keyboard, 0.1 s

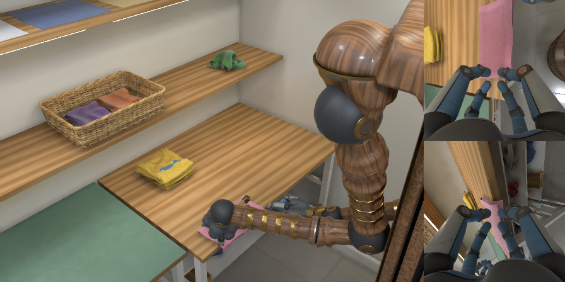R 217 1160 1221, -66 45 60, -41 45 -79, 29, tips 0 -24 179, 24 0 179, 0 24 179, -24 0 179. L 7 1094 1080, -1 81 59, 100 6 -6, 28, tips 0 24 179, 24 0 179, 0 -24 179, -24 0 179. Base. Camera 1196, -2 55 83, 100 3 0

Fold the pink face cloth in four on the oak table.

R> a1 f1 w1 k2 e1 j1 x1 L> d1 r3 w6 k2 q1 l1
